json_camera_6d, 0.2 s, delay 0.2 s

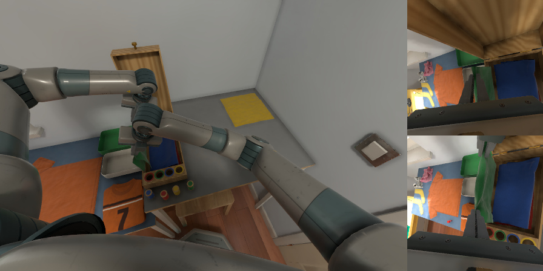R -278 66 618, -49 43 76, 86 9 50, 3. L -328 -78 731, -49 42 76, 86 9 50, 9. Base. Head 10 52. Camera 676, 0 -61 -79
{"right": {"position": [-0.278, 0.066, 0.618], "rotation": [-0.143, -0.900, 0.413, 0.860, 0.094, 0.502], "gripper": 0.003}, "left": {"position": [-0.328, -0.078, 0.731], "rotation": [-0.142, -0.904, 0.403, 0.859, 0.090, 0.503], "gripper": 0.009}, "base": [0.000, 0.000, 0.000], "head": [0.174, 0.907]}

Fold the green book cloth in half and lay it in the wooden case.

{"right": {"position": [-0.263, 0.073, 0.634], "rotation": [-0.142, -0.900, 0.412, 0.859, 0.095, 0.504], "gripper": 0.004}, "left": {"position": [-0.313, -0.072, 0.746], "rotation": [-0.141, -0.905, 0.402, 0.859, 0.090, 0.504], "gripper": 0.005}, "base": [0.000, 0.000, 0.000], "head": [0.172, 0.907]}
